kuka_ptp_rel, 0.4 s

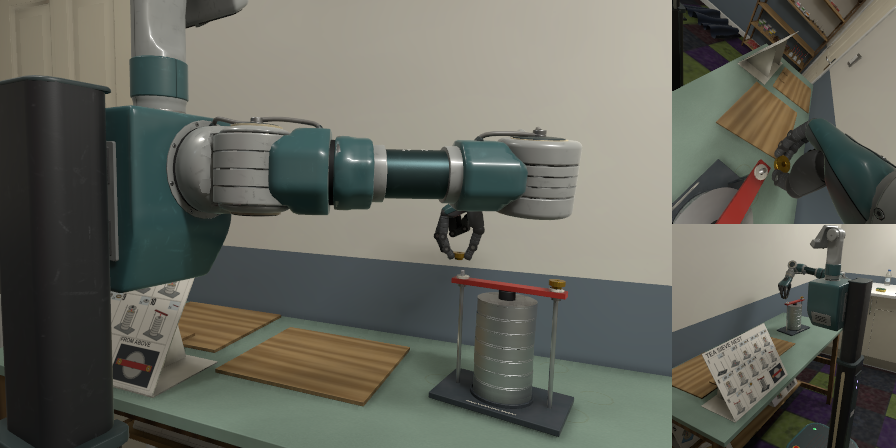R joints 89 60 -80 77 124 -89 -77, 534 -274 276, 2 2 -100, -10 99 2, 17, tips 14 29 124, 24 59 125, 6 63 125, -10 43 56, -22 42 51. Torso joints 724. Base. Camera -368 -553 416, 84 53 -10, 53 -85 2

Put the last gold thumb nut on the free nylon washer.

PTP_REL {A1 0.07, A2 -0.04, A3 0.07, A4 -0.33, A5 -0.15, A6 -0.90, A7 -0.89}
GRIP(2.4)
